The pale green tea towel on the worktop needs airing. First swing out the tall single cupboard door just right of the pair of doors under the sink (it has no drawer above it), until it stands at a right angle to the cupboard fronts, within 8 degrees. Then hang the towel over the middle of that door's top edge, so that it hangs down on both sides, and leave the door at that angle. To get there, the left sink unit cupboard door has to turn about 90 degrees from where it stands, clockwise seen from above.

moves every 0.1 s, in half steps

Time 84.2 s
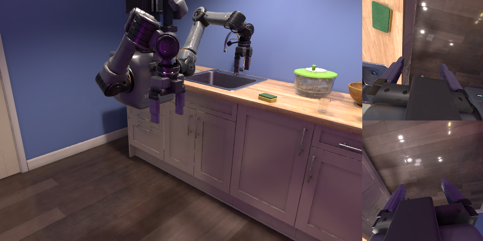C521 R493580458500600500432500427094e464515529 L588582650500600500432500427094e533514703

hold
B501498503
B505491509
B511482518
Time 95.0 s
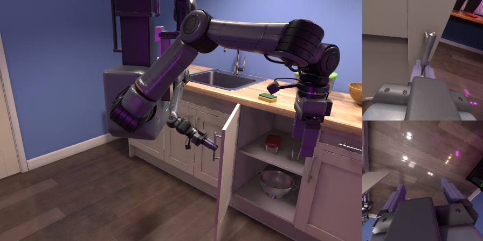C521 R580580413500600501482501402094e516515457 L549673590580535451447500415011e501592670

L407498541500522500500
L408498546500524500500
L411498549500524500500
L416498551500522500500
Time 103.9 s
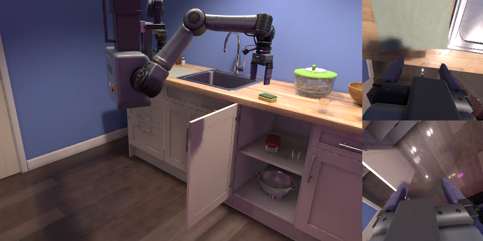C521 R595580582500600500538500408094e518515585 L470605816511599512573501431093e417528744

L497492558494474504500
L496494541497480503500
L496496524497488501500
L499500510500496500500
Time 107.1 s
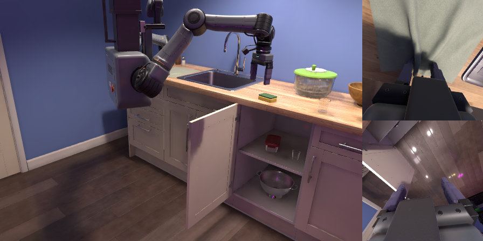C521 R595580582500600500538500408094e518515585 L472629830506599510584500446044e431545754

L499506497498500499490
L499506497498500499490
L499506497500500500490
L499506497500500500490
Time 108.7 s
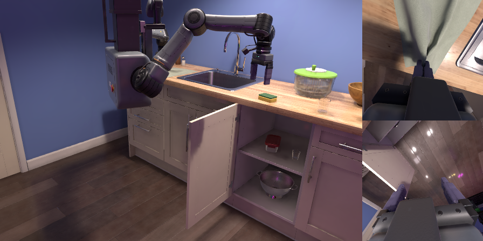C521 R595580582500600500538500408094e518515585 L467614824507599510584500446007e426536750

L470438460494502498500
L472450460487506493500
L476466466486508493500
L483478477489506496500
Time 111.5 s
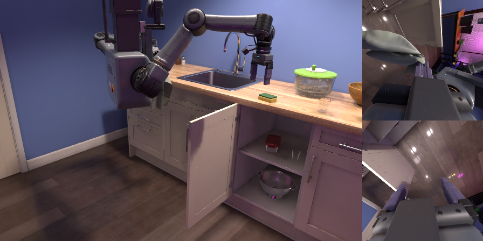C521 R595580582500600500538500408094e518516585 L469595738542563435510426434003e371555742

L565522419497516480500
L565522419500516481500
L564522421502514482500
L564522421502514482500
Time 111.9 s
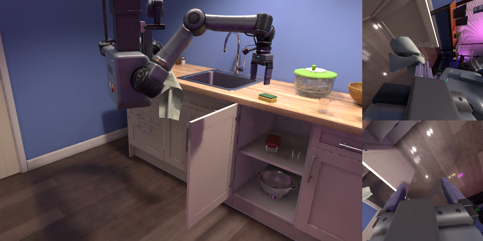C521 R595580582500600500538500408094e518516585 L485600719542557429489426434003e376567749

L562522420502514484500
L564522421505514485500
L564522421507514486500
L564522421507514486500
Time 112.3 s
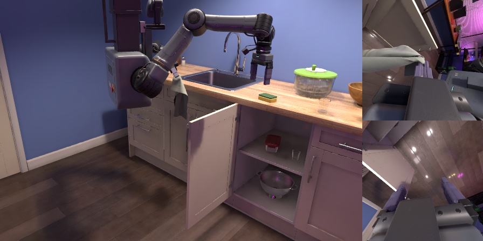C521 R595580582500600500538500408094e518516585 L499605701540555427474430433003e391576757

L562522420509514486500
L561520422512514489500
L563518423514514490500
L565518423513514492500e636542499
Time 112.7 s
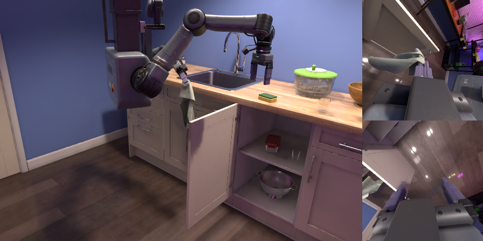C521 R595580582500600500538500408094e518516585 L513610683536559428461439431003e417589762

L566516426515514493500e634524488
L568514428517514493500
L569512429517514495500e635492467
L571510430518516498500
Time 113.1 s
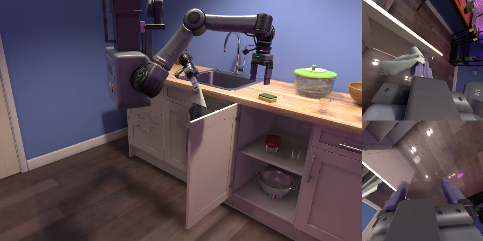C521 R595580582500600500538500408094e518515585 L529613667530566431451449429003e448592757

L572508434520516498500
L572508434520514498500
L573510432517512500500e602460432
L573512432513508500500e588460431
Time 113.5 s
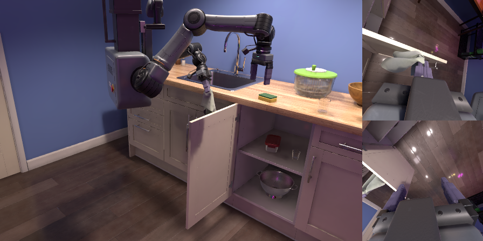C521 R595580582500600500538500408094e518516585 L545615652523575438443459429003e474585744

L573516432e573478432
L572522434503500499500
L571532436
L566546438
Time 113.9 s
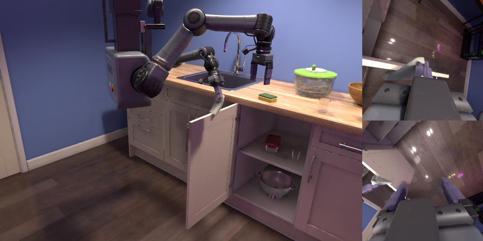C521 R595580582500600500538500408094e518515585 L561621638522577440442460429003e489582728

L557562446
L547568457
L537566468
L529560478
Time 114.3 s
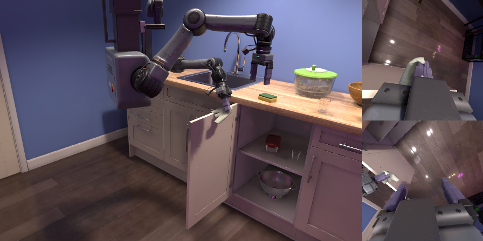C521 R595580582500600500538500408094e518516585 L571636628522577440442460429003e496588716

L521550484
L515536488
L508518496
hold
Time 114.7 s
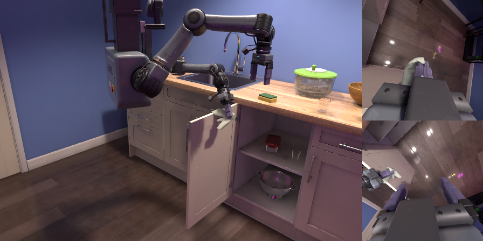C521 R595580582500600500538500408094e518515585 L573642626522576439443460429003e498591712

hold
hold
L500500500500500500540
L500500500500500500540
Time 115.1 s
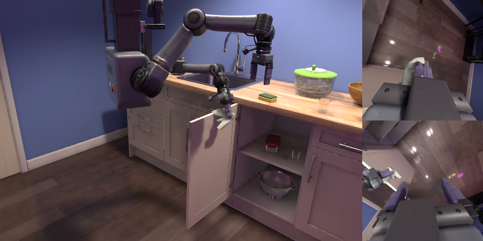C521 R595580582500600500538500408094e518515585 L573642627522576439443460428003e498591712

L500500500500500500540
L500500500500500500540
L500500500500500500540
L500500500500500500531
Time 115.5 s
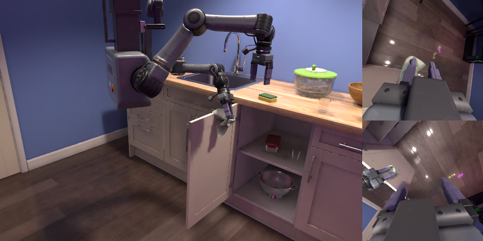C521 R595580582500600500538500408094e518515585 L573642627522576439443460428041e498591712

hold
hold
hold
L501486498
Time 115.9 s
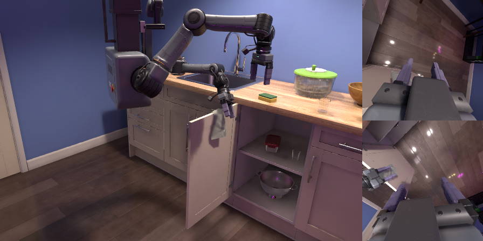C521 R595580582500600500538500408094e518515585 L573642627522576439443460428050e498591712

L501468498
L503448497
L505432498e506454496
L505420498
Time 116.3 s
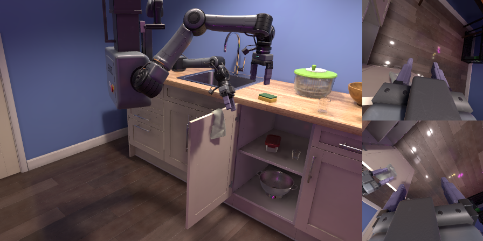C521 R595580582500600500538500408094e518515585 L574629626523576439443460428050e499585711

L505416498
L504420495
L502424494
L503438497
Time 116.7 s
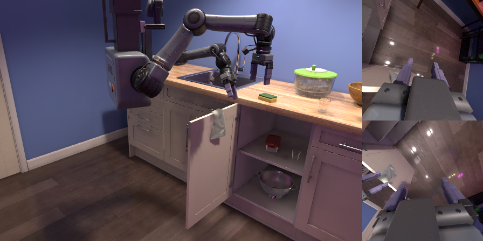C521 R595580582500600500538500408094e518515585 L575611625523576439443460428050e500574709

L503456497
L501476498
hold
hold
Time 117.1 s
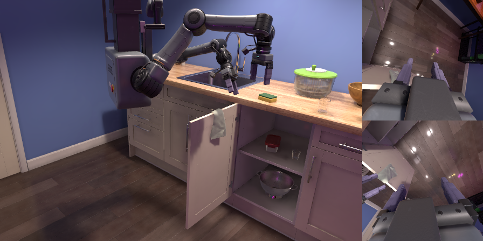C521 R595580582500600500538500408094e518515585 L575607625522576439443460428050e500570707

hold
hold
hold
hold
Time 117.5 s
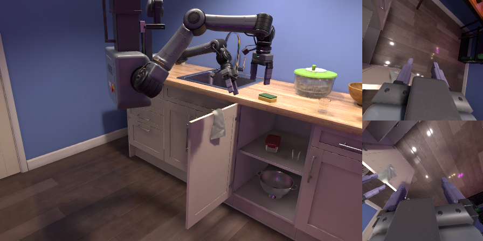C521 R595580582500600500538500408094e518515585 L575607625522576439443460428050e500570707

hold
hold
hold
hold
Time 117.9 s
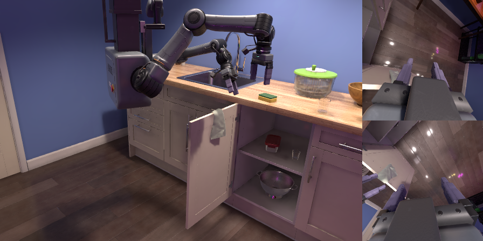C521 R595580582500600500538500408094e518515585 L575607625522576439443460428050e500570707

done
